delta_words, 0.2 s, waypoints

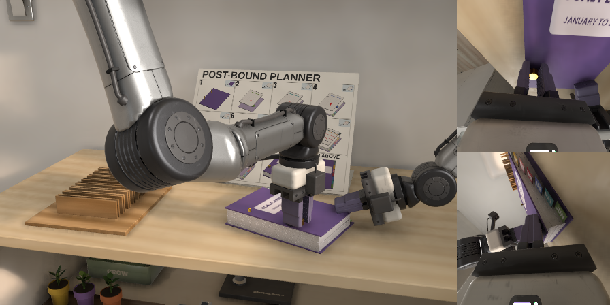R 217 377 869, -92 32 20, 31 95 -7, 0. L 120 370 804, 0 100 0, 70 0 71, 17. Base. Camera 1184, 0 29 96, 100 1 0

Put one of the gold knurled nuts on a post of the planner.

R down 2 tipaway 0 L right 2 down 1 away 2 cw 23 close 17 B500500500
